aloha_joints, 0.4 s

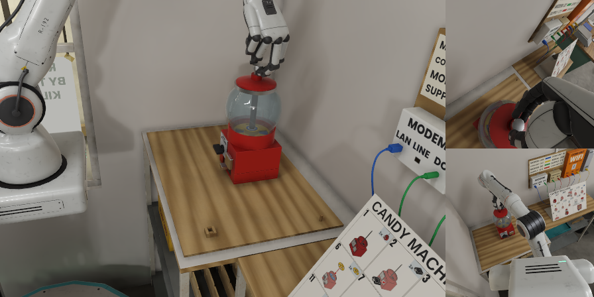R joints -12 23 72 -48 99 57, 674 87 359, -8 32 -94, 27 -90 -33, 23, tips 21 44 176, 33 87 177, 9 90 178, -14 61 80, -31 59 72. Torso joints 589. Base. Camera 248 -882 701, 28 81 -51, 95 -30 5
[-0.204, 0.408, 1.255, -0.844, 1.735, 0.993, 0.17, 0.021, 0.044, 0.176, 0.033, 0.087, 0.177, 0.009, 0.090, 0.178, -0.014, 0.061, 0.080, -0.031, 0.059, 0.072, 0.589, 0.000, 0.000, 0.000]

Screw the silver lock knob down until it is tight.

[-0.212, 0.541, 1.058, -0.997, 2.176, 1.526, 0.06, 0.024, 0.071, 0.167, 0.032, 0.078, 0.174, 0.008, 0.075, 0.172, -0.014, 0.061, 0.079, -0.030, 0.059, 0.073, 0.589, 0.000, 0.000, 0.000]
